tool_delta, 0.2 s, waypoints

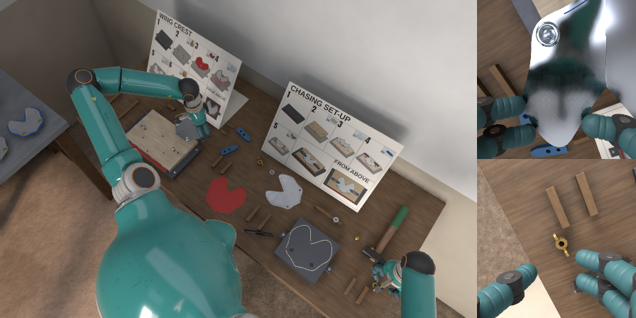R 412 1158 194, 0 100 0, -51 0 86, 34, tips 0 -26 145, 12 25 146, -12 25 146. L -151 1157 730, 10 99 -1, -35 5 94, 40, tips 0 29 130, 12 -32 133, -12 -24 130. Base. Camera 1266, -2 88 47, 100 2 0

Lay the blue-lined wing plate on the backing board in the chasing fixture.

R500500500500500500501t500500500i500500500m500500500 L533514496499500481485t500495499i500509497m500500500
